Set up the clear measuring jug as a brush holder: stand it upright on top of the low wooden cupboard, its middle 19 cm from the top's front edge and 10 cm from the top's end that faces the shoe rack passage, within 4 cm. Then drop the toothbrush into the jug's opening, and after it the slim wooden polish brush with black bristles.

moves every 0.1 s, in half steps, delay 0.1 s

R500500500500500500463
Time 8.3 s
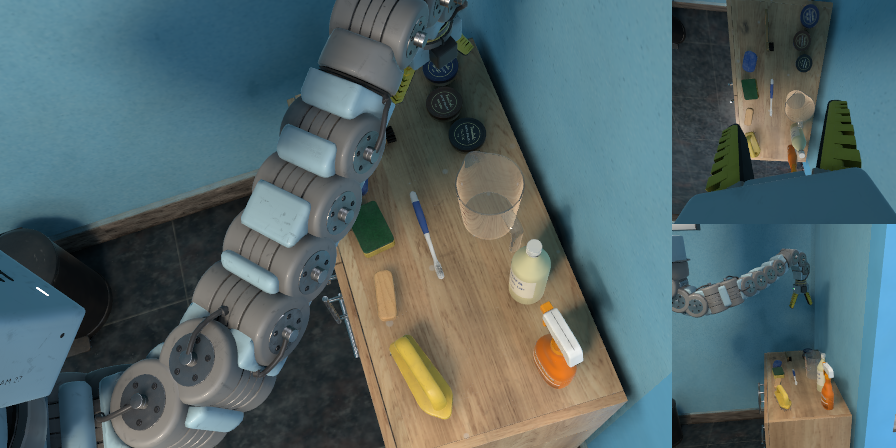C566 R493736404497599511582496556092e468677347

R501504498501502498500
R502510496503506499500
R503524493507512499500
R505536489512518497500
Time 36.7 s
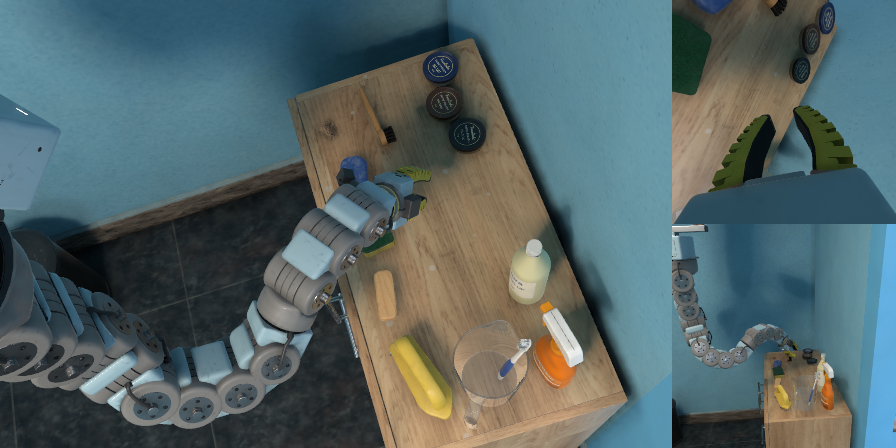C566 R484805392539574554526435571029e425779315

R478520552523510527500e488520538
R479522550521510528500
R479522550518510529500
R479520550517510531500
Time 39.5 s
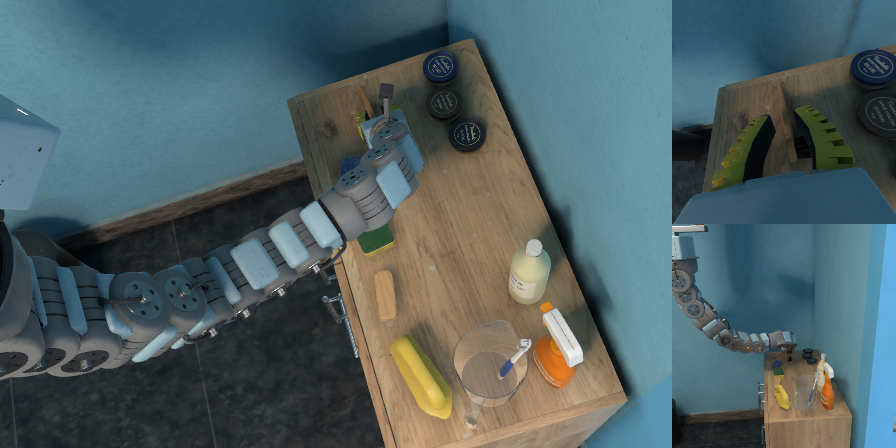C566 R463828443476564573595500531029e436779358

hold
R496506505
R493514512500498500500
R487524521500496500500
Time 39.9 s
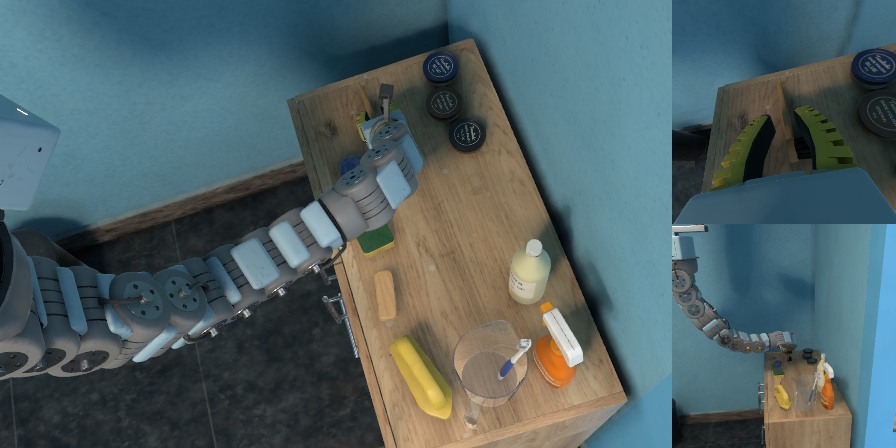C566 R462829444476564573595500532029e436779358

R489528526500494500500
R488532523
R491530516500496500500
R494528508
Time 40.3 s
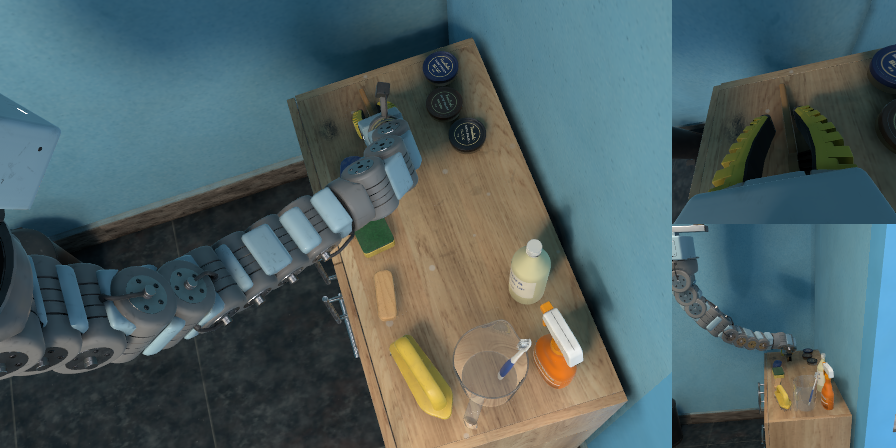C566 R459836449472563572594501535029e440777362

R500522504
R497518501e497506503
R500510500e495508502
Re497502501
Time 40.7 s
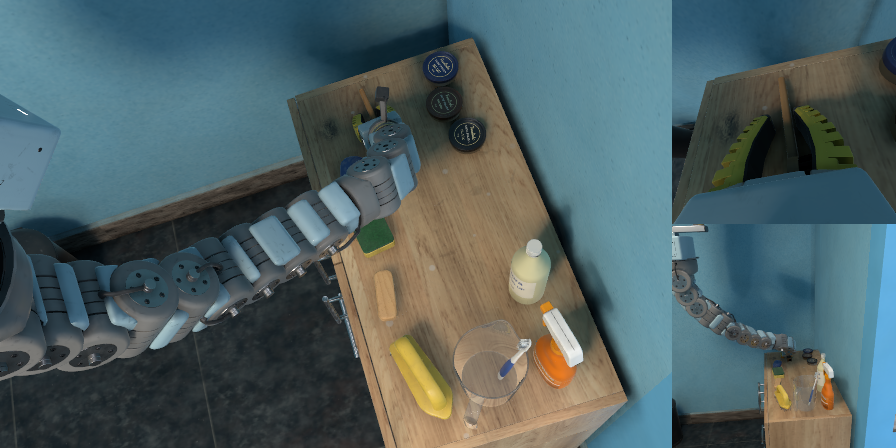C566 R459840450472563572593501536029e443776363

hold
R498500499500500500478
hold
hold
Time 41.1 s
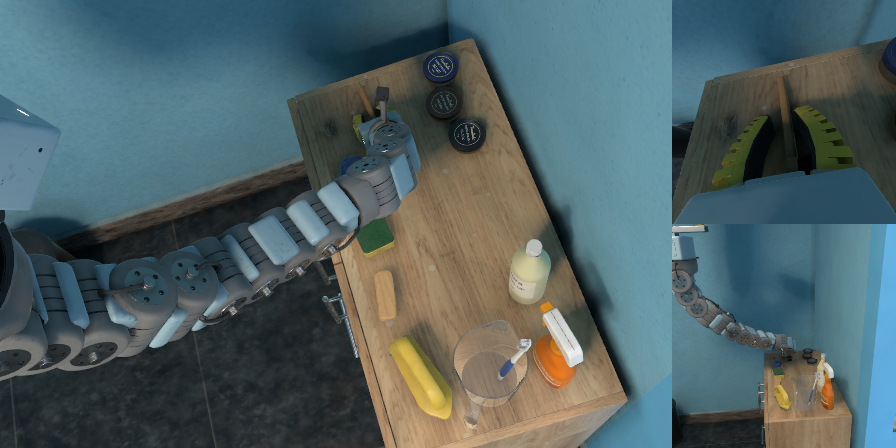C566 R459840450472563572593500536023e442776363

hold
hold
hold
R500502500500500500497
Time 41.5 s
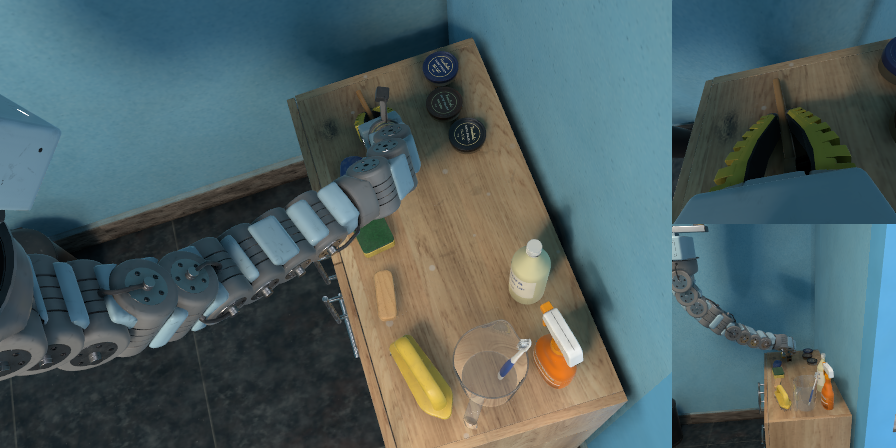C566 R459840450472563572593500536009e442776363

R500502500500500500505
hold
hold
hold
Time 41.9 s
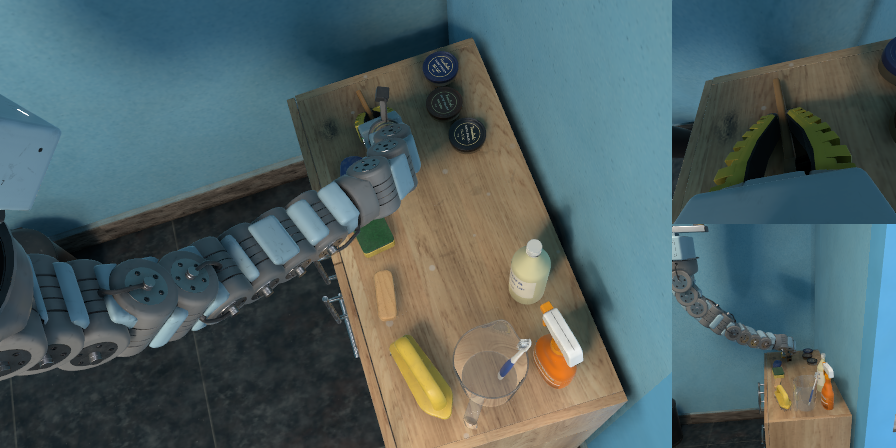C566 R459840450472563572593500536009e442776363

hold
R500494500
R501482498
R503468493501500498500
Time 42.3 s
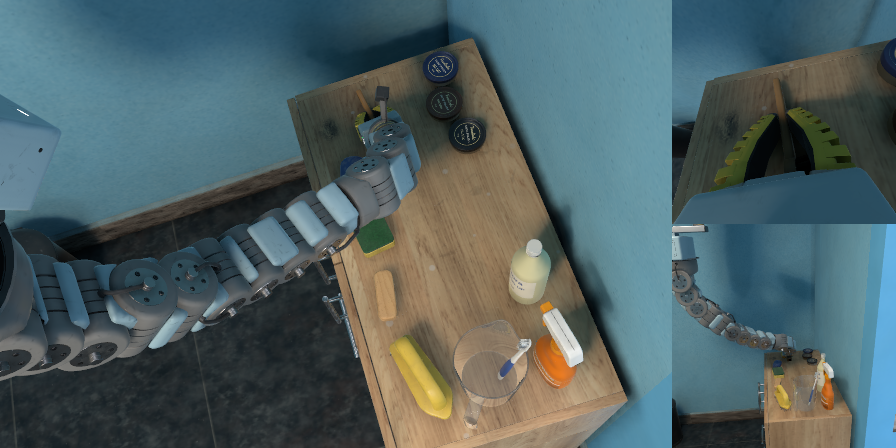C566 R459839449472563572593500536009e442776363

R504458484502500494500
R507456473503500488500
R516458463505500483500
R521462450506500476500
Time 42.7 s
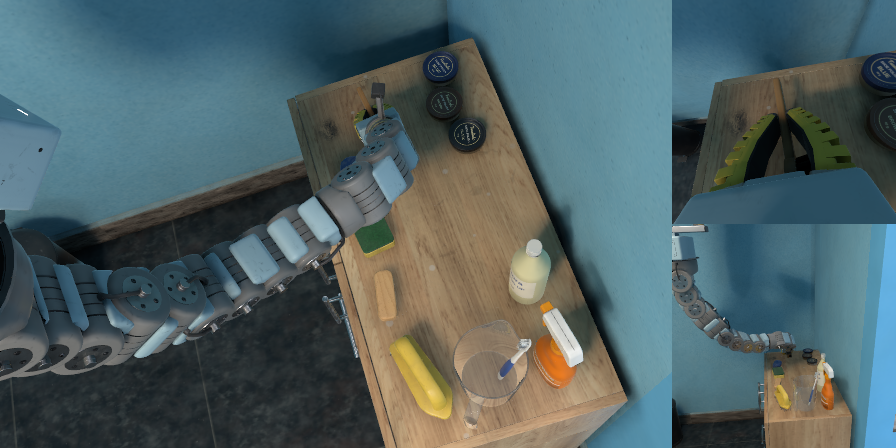C566 R461830445477565572593493536009e435780359

R525468441506500470500
R526470435506500466500e458520456
R526468433502500464500
R529466432500498465500
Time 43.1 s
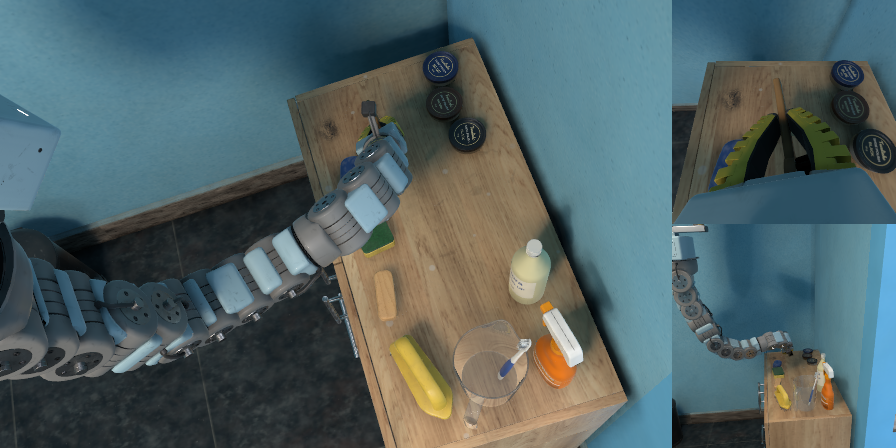C566 R466822431493566575589470534009e426785350

R528470429498498464500
R531468428494498463500
R529470427492498464500
R532464431491500466500
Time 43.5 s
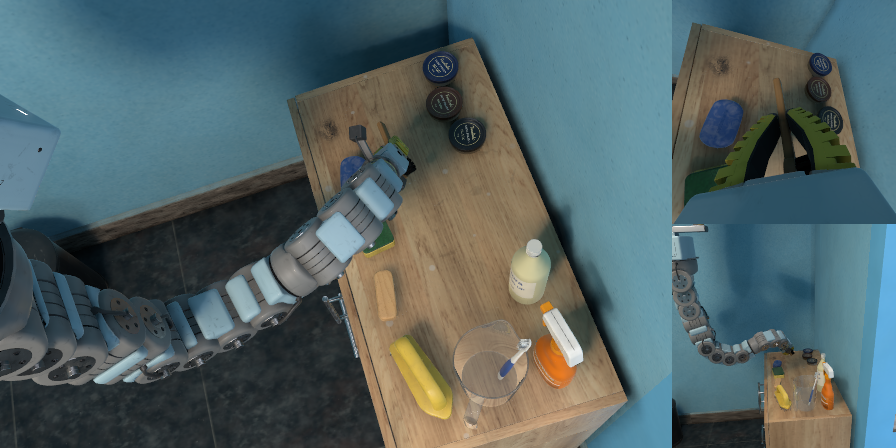C566 R472815415511568573577448537009e419787339

R531466428488500467500e494498443
R529466427486498466500
R531466426484496465500
R531464426481498468500
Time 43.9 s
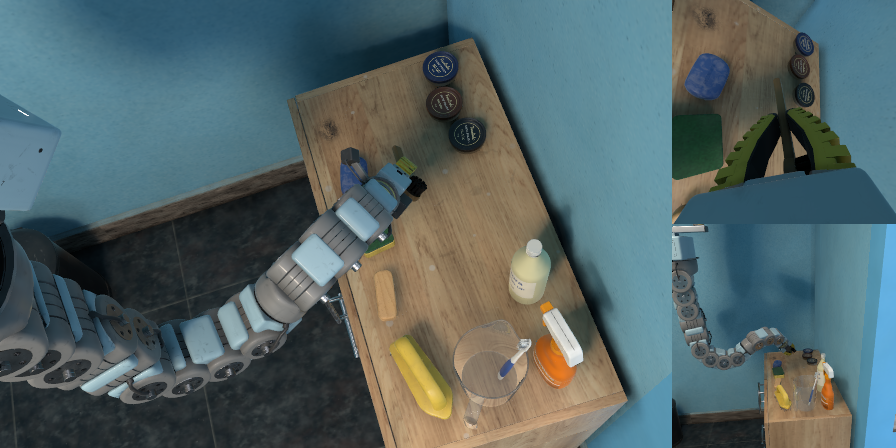C566 R478807399528569566561434543009e417786327

R530466424478498469500
R530464424478498471500
R528466423474498474500e512476446
R530464424472496475500e516470446
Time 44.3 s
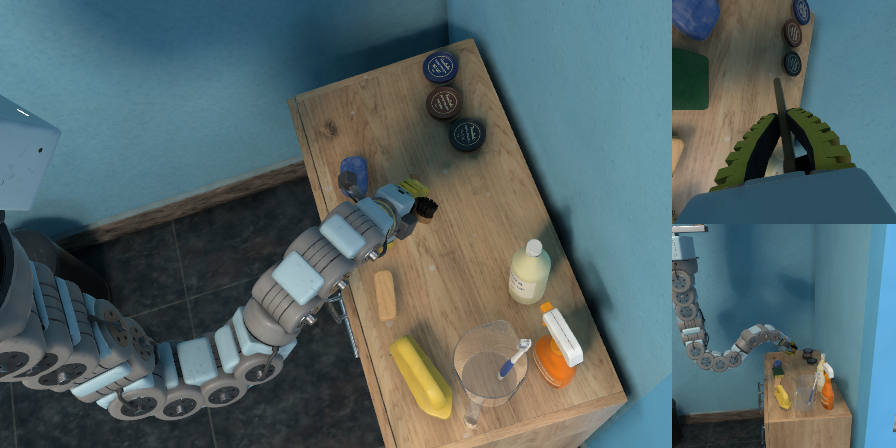C566 R484800382543571555545430555009e417783317

R531466422472496475500e517470451
R532464420470496479500e518468453
R529462421469496480500e521466457
R532462420467496481500e524462458
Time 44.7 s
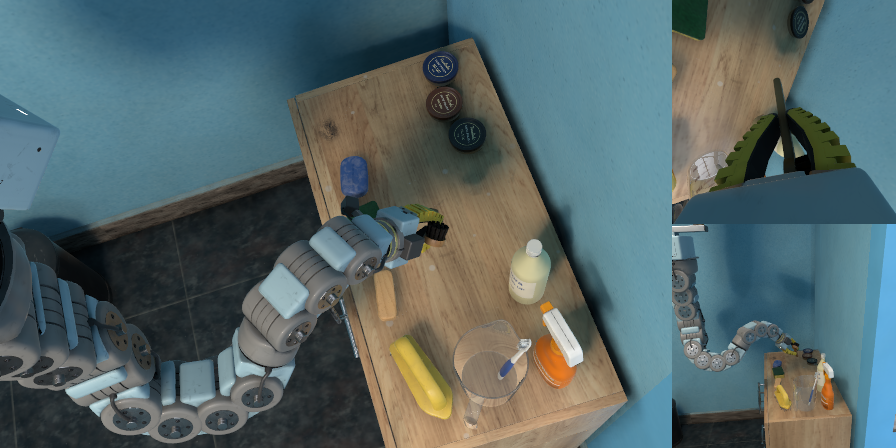C566 R490791365555573541531437571009e421777305

R530466419465498485500e526460459
R526470433472498490500
R519478451479498493500e521464466
R516486463483498495500e525448447
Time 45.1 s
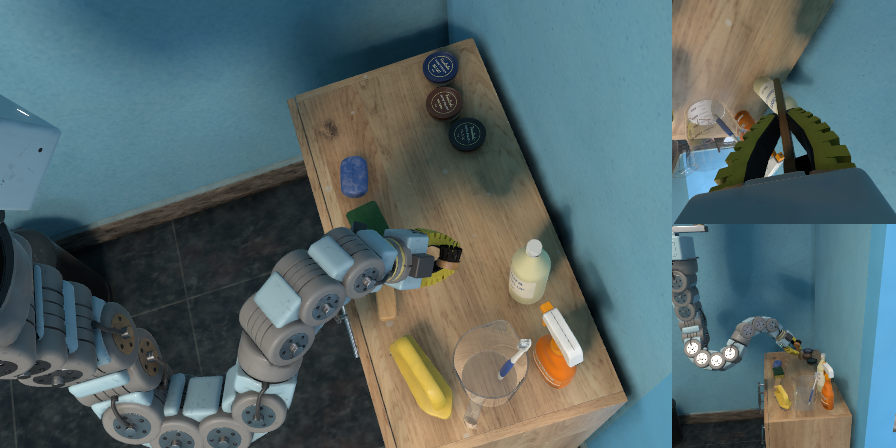C566 R496785350561575526523451584009e425769297

R515488465484498496500e527430437
R515488461484498496500e520428443
R518492442476496496500e512448457
R525498421468494497500e506468466
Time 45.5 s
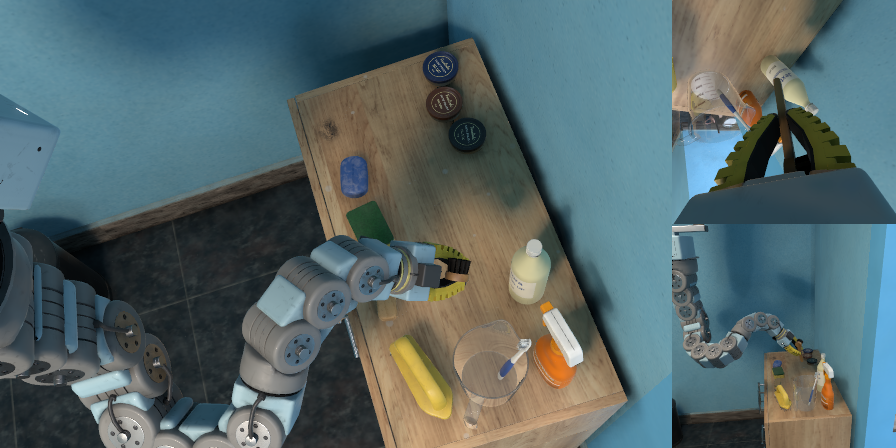C566 R499782341564575517520462590009e430755285

R531506413464494498500e501488477
R531514413463496500500e498504488
R526516424467496501500e501508494
R524514434473496502500e501508494
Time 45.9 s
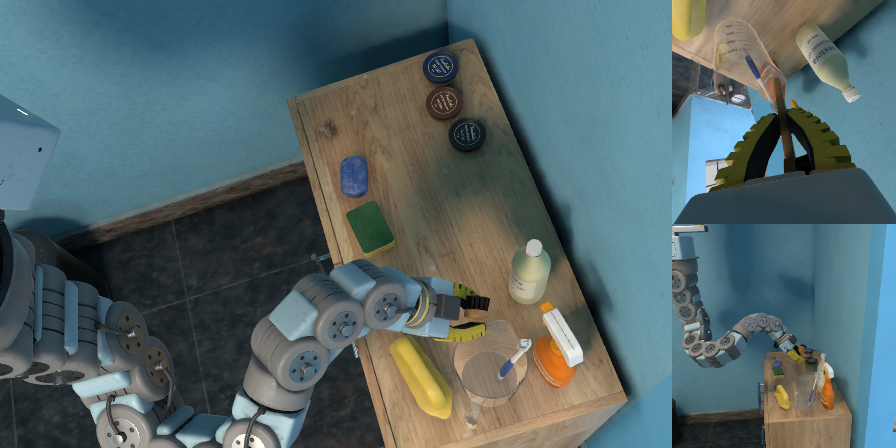C566 R505784322564577500516487598009e431752279

R518510453480498502500e500510500
R510506472487500501500e501506503
R503502488494500499500e501504503
hold
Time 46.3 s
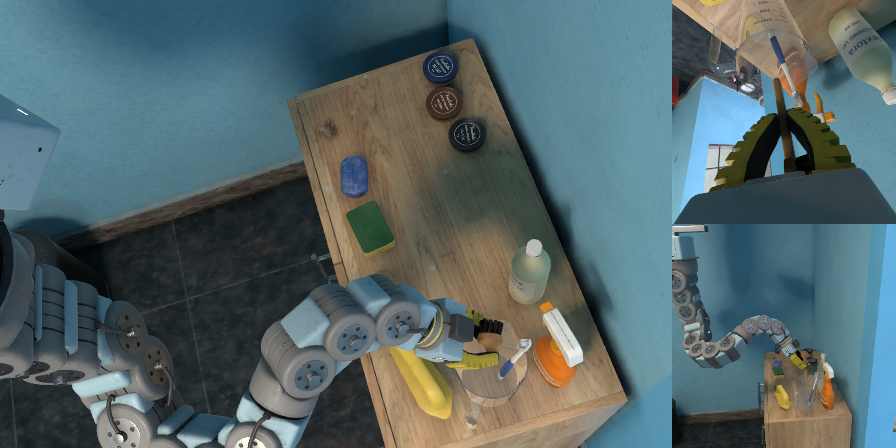C566 R509786313563577491514500599009e431754278

hold
hold
R502512501
R504528500
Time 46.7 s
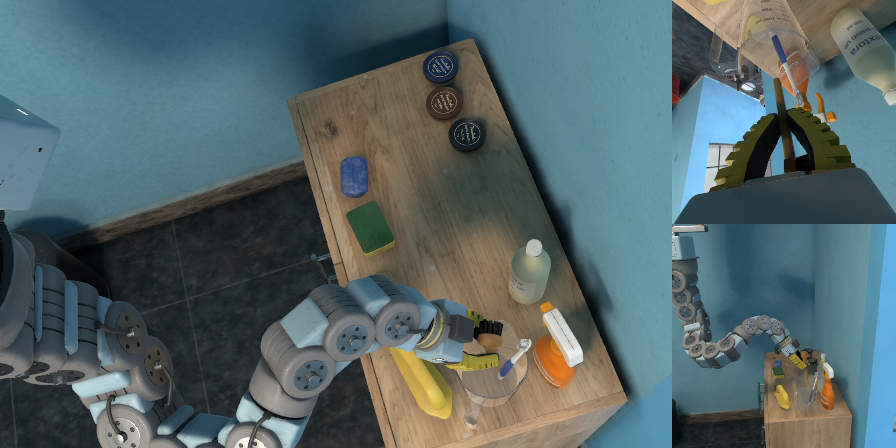C566 R509787313563577491514500599009e431754279

R504548500
R504564500e483548514
R503570499e480554516
R502566501
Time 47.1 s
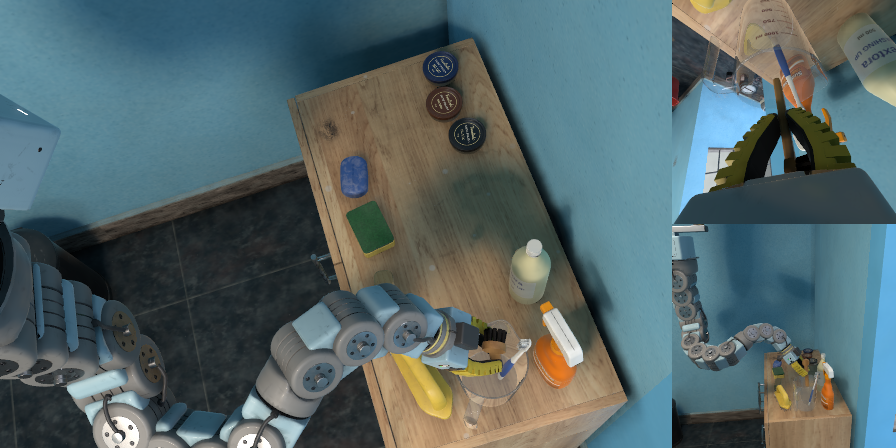C566 R510798313563578491514500599009e429760280

R504554500
R501546498
R497532501
R497520501
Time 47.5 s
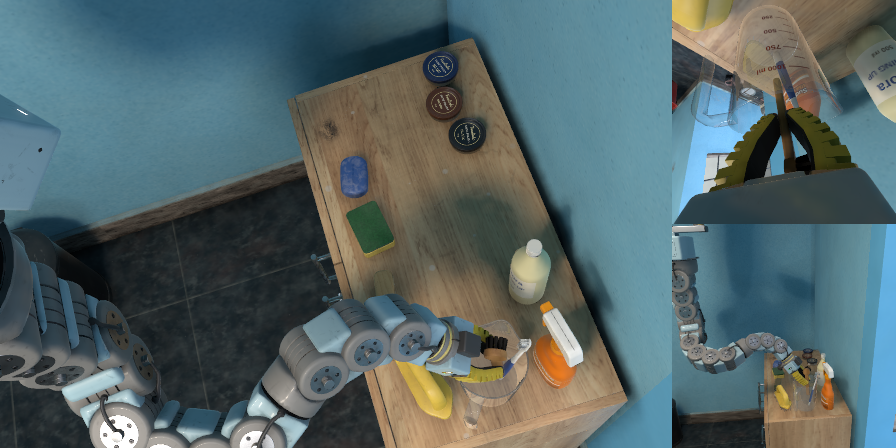C566 R511809313563577491514500599009e427767282

R501510498
hold
R500500500
hold
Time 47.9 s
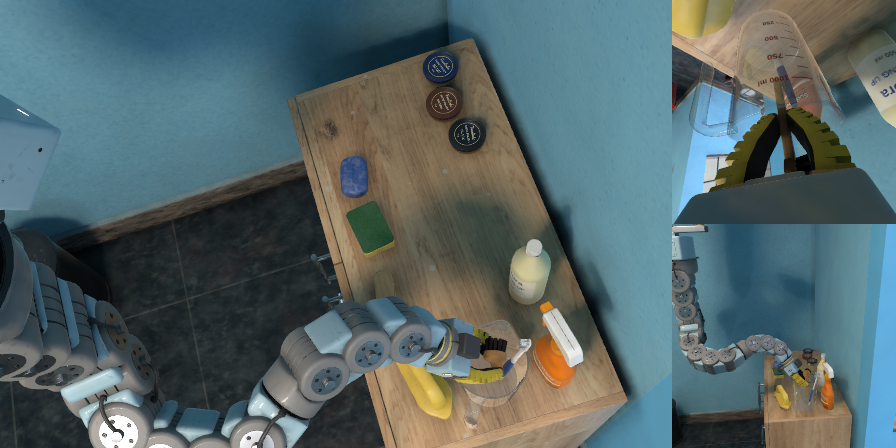C566 R511811313563577491514500599009e426769282

R500500500500500500540
R500500500500500500540
R500500500500500500540
R500500500500500500532
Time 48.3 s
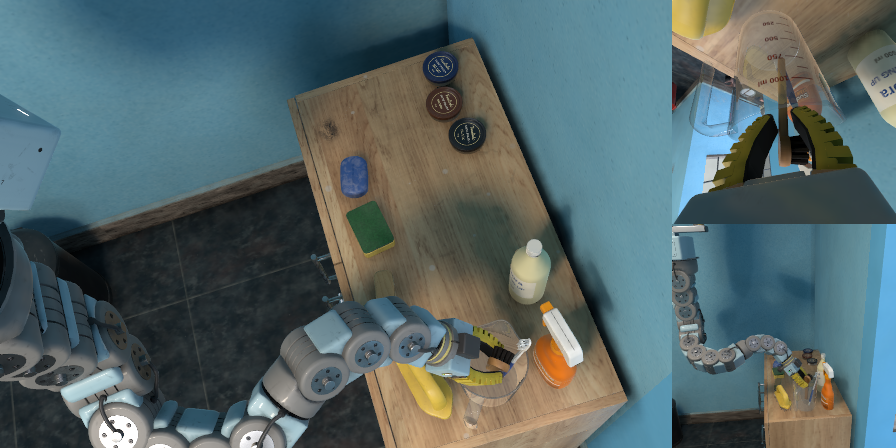C566 R511811313563577491514500599031e426769282

hold
hold
R500498500
R497490501
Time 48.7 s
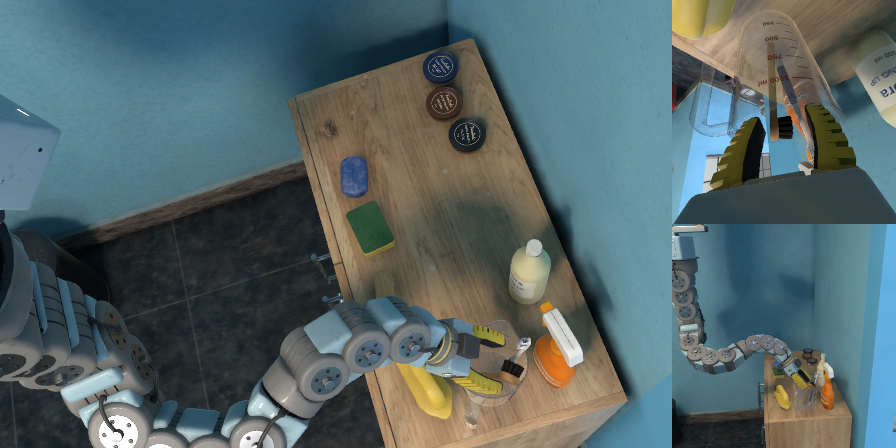C566 R511811313563577491514500599055e426769282

R495480502
R492462503500498500500
R490444509498496499537
R486434527500494496500
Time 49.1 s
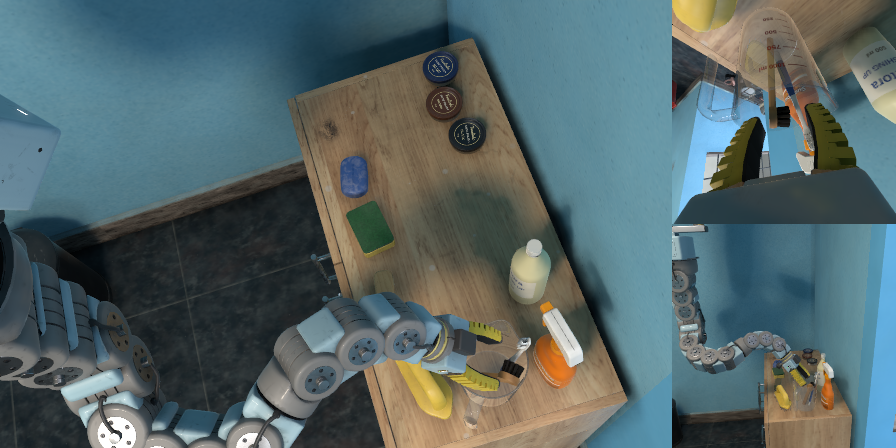C566 R509804313563577492513500599055e426766282

R482434542501492494500e506472507
R479446565499486493500
R482462579499484491500
R479478585499486491500
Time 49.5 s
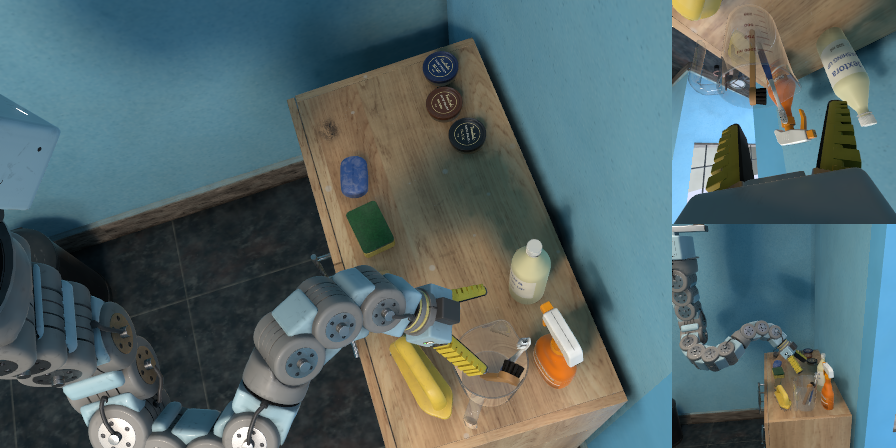C566 R505791324568573496505500600092e426761283

R480490576501488494500
R486498557500492496500
R491500535500494496500
R496500516
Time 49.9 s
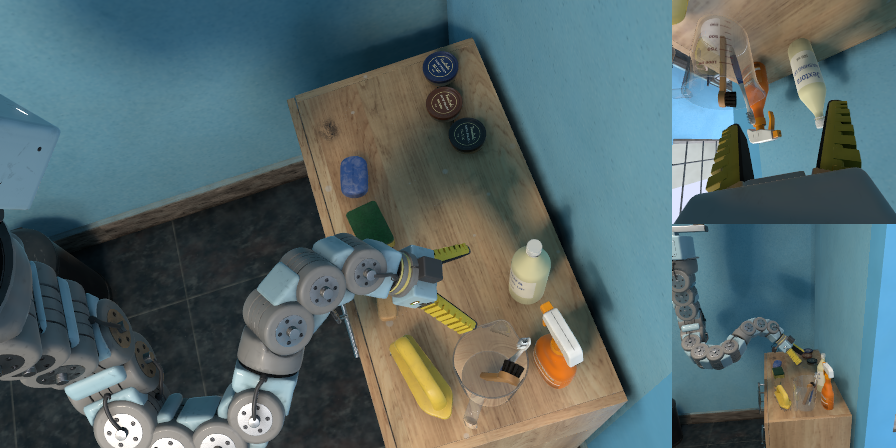C566 R502789339572570501498501600092e427762291

hold
hold
hold
hold
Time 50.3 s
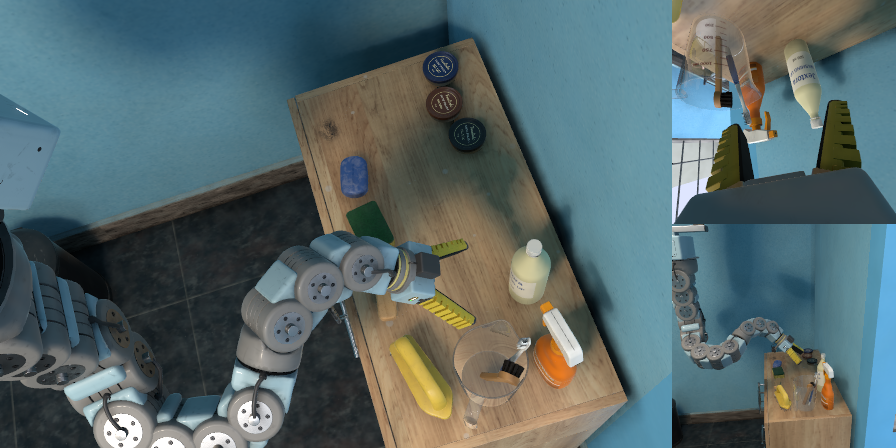C566 R501789340572569502497500600092e427762292

hold
hold
hold
hold
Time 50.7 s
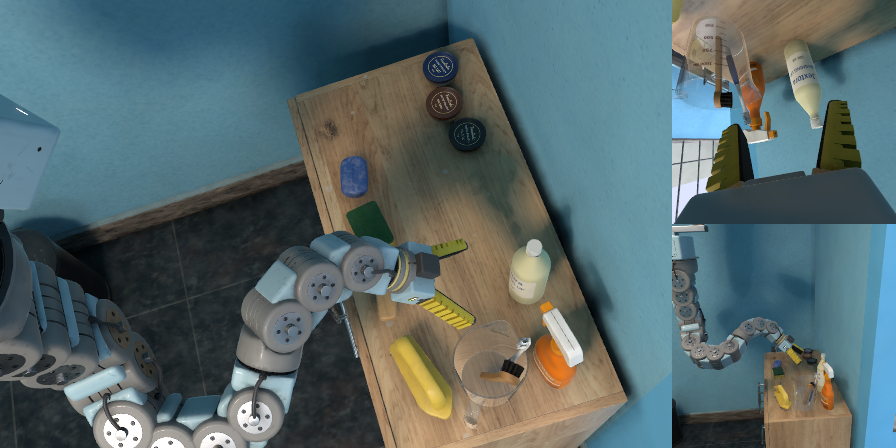C566 R501789340572569502496500600092e427762292

hold
hold
hold
hold
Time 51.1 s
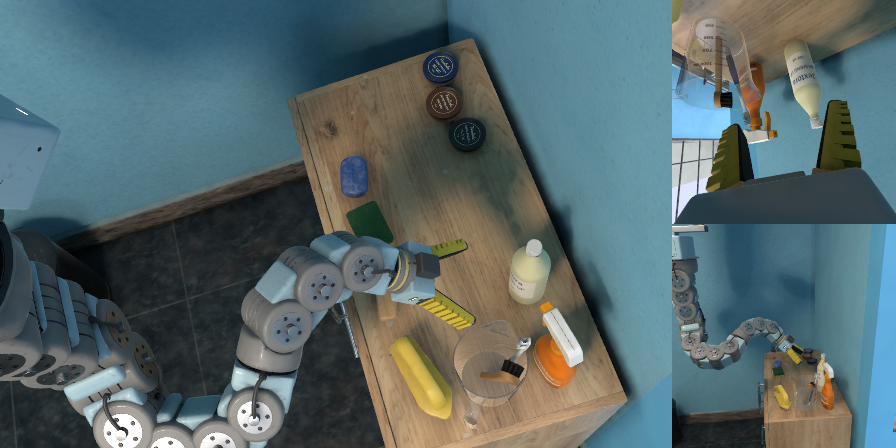C566 R501789340572569502496500600092e427762292

hold
hold
hold
hold
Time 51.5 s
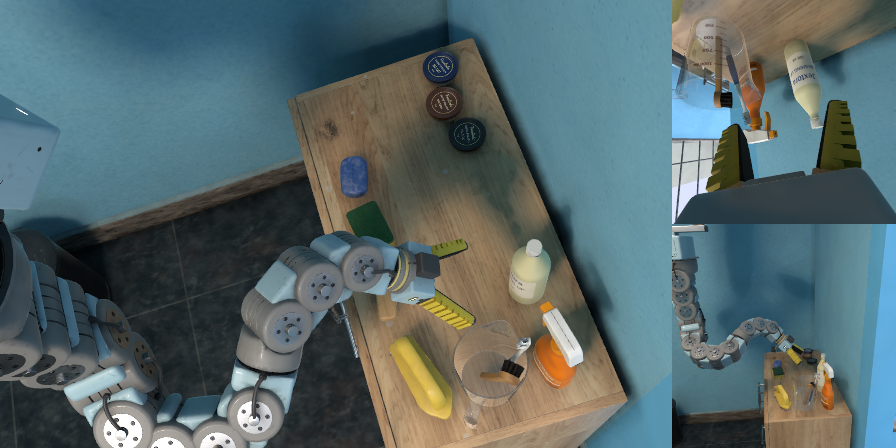C566 R501789340572569502496500600092e427762292

done
